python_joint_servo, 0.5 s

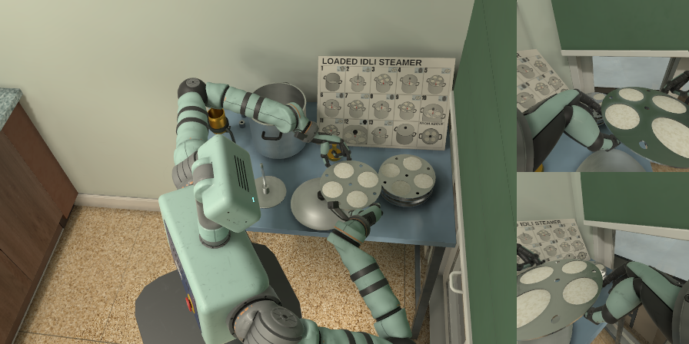R joints 58 35 -54 128 49 -92 140, 439 48 181, 11 70 -71, 99 -14 2, 28, tips 13 11 104, 13 67 105, 5 37 63. L joints 40 89 -43 122 99 -27 56, 457 211 180, -5 -70 -71, -99 10 -3, 25, tips 12 -13 104, 13 -66 105, 5 -37 60. Torso joints 249. Base. Camera -11 -649 1412, 16 60 -78, 91 -39 -12
right.servo_j([1.007, 0.602, -0.940, 2.229, 0.853, -1.605, 2.438])
right.gripper.move(0.028)
right.move_thumb(0.013, 0.011, 0.104)
right.move_index(0.013, 0.067, 0.105)
right.move_middle(0.005, 0.037, 0.063)
left.servo_j([0.697, 1.553, -0.742, 2.138, 1.723, -0.474, 0.983])
left.gripper.move(0.025)
left.move_thumb(0.012, -0.013, 0.104)
left.move_index(0.013, -0.066, 0.105)
left.move_middle(0.005, -0.037, 0.060)
torso.move(0.249)
base.move(0.000, 0.000, 0.000)

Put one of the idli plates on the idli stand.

right.servo_j([1.008, 0.602, -0.942, 2.232, 0.860, -1.609, 2.441])
right.move_thumb(0.014, 0.011, 0.104)
right.move_index(0.013, 0.068, 0.105)
left.servo_j([0.691, 1.552, -0.736, 2.134, 1.760, -0.473, 0.949])
left.gripper.move(0.027)
left.move_thumb(0.013, -0.012, 0.104)
